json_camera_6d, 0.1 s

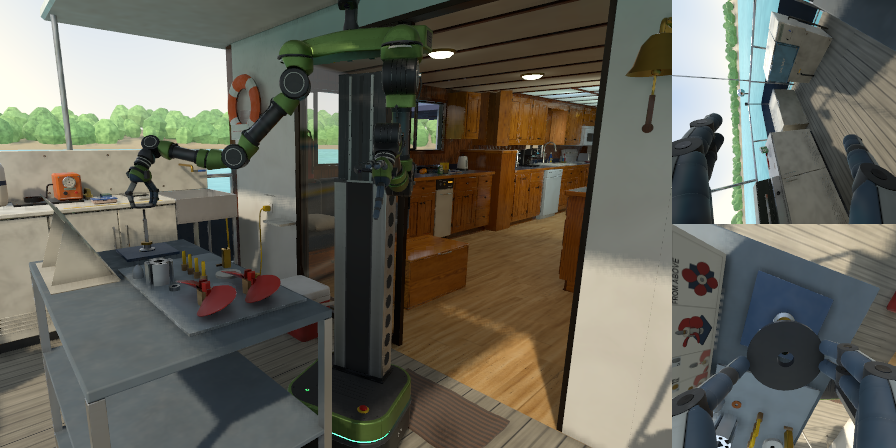R -783 -85 1652, 0 98 20, 44 -18 88, 75, tips 0 -47 145, 12 46 147, -12 45 146. L 104 -89 1082, -26 53 -80, 10 84 53, 126, tips 0 75 145, 12 -74 147, -12 -74 147. Base. Camera 456, 0 -98 -20
{"right": {"position": [-0.783, -0.085, 1.652], "rotation": [-0.900, -0.086, 0.427, 0.436, -0.180, 0.882], "gripper": 0.075, "thumb": [0.000, -0.047, 0.145], "index": [0.012, 0.046, 0.147], "middle": [-0.012, 0.045, 0.146]}, "left": {"position": [0.104, -0.089, 1.082], "rotation": [-0.959, -0.057, 0.278, 0.102, 0.843, 0.527], "gripper": 0.126, "thumb": [0.000, 0.075, 0.145], "index": [0.012, -0.074, 0.147], "middle": [-0.012, -0.074, 0.147]}, "base": [0.000, 0.000, 0.000]}

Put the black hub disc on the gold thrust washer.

{"right": {"position": [-0.783, -0.078, 1.653], "rotation": [-0.900, -0.086, 0.427, 0.436, -0.180, 0.882], "gripper": 0.060, "thumb": [0.000, -0.037, 0.145], "index": [0.012, 0.038, 0.146], "middle": [-0.012, 0.037, 0.146]}, "left": {"position": [0.104, -0.089, 1.082], "rotation": [-0.959, -0.059, 0.277, 0.101, 0.843, 0.528], "gripper": 0.126, "thumb": [0.000, 0.075, 0.145], "index": [0.012, -0.074, 0.147], "middle": [-0.012, -0.074, 0.147]}, "base": [0.000, 0.000, 0.000]}
